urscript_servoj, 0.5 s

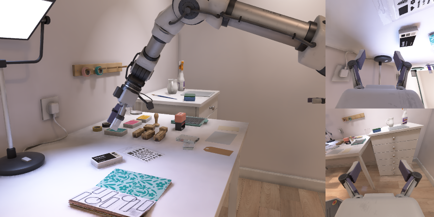R joints 110 43 93 86 -74 19, 597 -346 849, 64 76 -7, 75 -65 -12, 96. L joints 131 51 79 -85 -48 104, 518 724 849, 4 51 -86, -100 4 -1, 74. Torso joints 584. Camera -346 873 1090, 91 -36 -21, -37 -93 0
servoj([1.9120, 0.7454, 1.6298, 1.4965, -1.2829, 0.3297]) # right
rq_move(0) # right
servoj([2.2939, 0.8979, 1.3772, -1.4801, -0.8379, 1.8219]) # left
rq_move(60) # left
set_torso([0.584])

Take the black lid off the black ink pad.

servoj([1.9112, 0.7441, 1.6291, 1.4983, -1.2823, 0.3300]) # right
servoj([2.3679, 1.0889, 1.4420, -1.5907, -1.0346, 2.0872]) # left
